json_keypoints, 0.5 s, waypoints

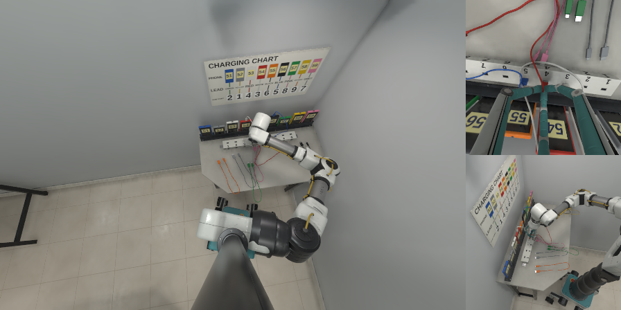R 565 -19 77, 22 7 -97, 3 100 8, 0, tips 0 -6 201, 5 4 200, -2 2 200. Base. Camera 37 4 1080, 35 8 -93, 20 -98 0
{"arm": {"points": [538.3, -26.7, 194.2, 564.5, -28.6, 76.6, 565.1, -8.7, 78.2], "thumb": [0.0, -6.2, 200.5], "index": [5.1, 3.9, 200.4], "middle": [-2.2, 2.4, 200.2]}, "base": [0.0, 0.0, 0.000]}

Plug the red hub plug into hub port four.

{"arm": {"points": [540.2, -21.4, 191.9, 564.2, -39.2, 73.3, 565.5, 8.3, 75.9], "thumb": [0.0, 15.2, 191.8], "index": [-19.6, -11.3, 188.4], "middle": [19.4, -11.3, 189.1]}, "base": [0.1, 0.1, 0.000]}
